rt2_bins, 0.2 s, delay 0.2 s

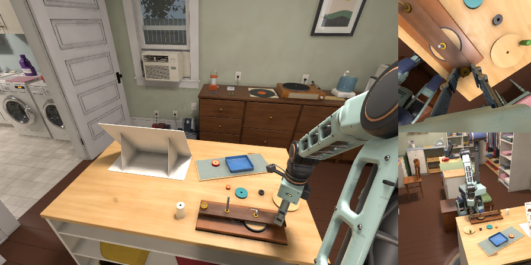R 412 -184 81, -1 1 -100, 78 -62 -1, 38. Base. Camera 10 131 684, 85 -4 -52, -4 -100 0

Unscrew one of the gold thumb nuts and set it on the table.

0 128 128 128 126 129 39 186 128 128 128
